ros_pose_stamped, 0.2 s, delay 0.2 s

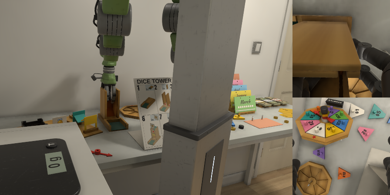R 174 -531 313, 9 -33 -94, -97 18 -16, 126, tips 18 -74 147, 18 74 147, -18 74 147, -18 -74 147. L 488 -161 96, 0 2 -100, 90 -44 0, 17, tips 19 17 147, 18 -16 147, -18 -16 147, -18 16 146. Base. Camera -417 687 460, 59 -77 -26, -78 -62 6
right_pose: {position: {x: 0.1742, y: -0.5306, z: 0.3135}, orientation: {x: 0.621, y: -0.765, z: 0.157, w: 0.068}}
right_gripper: {position: 0.1261}
right_thumb: {thumb_x: 0.0184, thumb_y: -0.0739, thumb_z: 0.1467}
right_index: {index_x: 0.0184, index_y: 0.0737, index_z: 0.1467}
right_middle: {middle_x: -0.0184, middle_y: 0.0737, middle_z: 0.1467}
right_ring: {ring_x: -0.0184, ring_y: -0.0737, ring_z: 0.1467}
left_pose: {position: {x: 0.4876, y: -0.1614, z: 0.0964}, orientation: {x: -0.849, y: -0.528, z: -0.007, w: 0.007}}
left_gripper: {position: 0.0167}
left_thumb: {thumb_x: 0.0185, thumb_y: 0.0167, thumb_z: 0.1469}
left_index: {index_x: 0.0184, index_y: -0.0159, index_z: 0.1467}
left_middle: {middle_x: -0.0184, middle_y: -0.0162, middle_z: 0.1468}
left_ring: {ring_x: -0.0184, ring_y: 0.0162, ring_z: 0.1464}
base: {forward: 0.0000, left: 0.0000, turn_left: 0.000}

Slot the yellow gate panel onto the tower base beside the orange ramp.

right_pose: {position: {x: 0.1742, y: -0.5307, z: 0.3135}, orientation: {x: 0.620, y: -0.765, z: 0.158, w: 0.068}}
right_index: {index_x: 0.0184, index_y: 0.0736, index_z: 0.1467}
right_middle: {middle_x: -0.0184, middle_y: 0.0736, middle_z: 0.1467}
left_pose: {position: {x: 0.4877, y: -0.1614, z: 0.1462}, orientation: {x: -0.849, y: -0.528, z: -0.007, w: 0.007}}
left_gripper: {position: 0.0197}
left_thumb: {thumb_x: 0.0185, thumb_y: 0.0182, thumb_z: 0.1470}
left_index: {index_x: 0.0184, index_y: -0.0176, index_z: 0.1467}
left_middle: {middle_x: -0.0184, middle_y: -0.0183, middle_z: 0.1467}
left_ring: {ring_x: -0.0184, ring_y: 0.0184, ring_z: 0.1464}
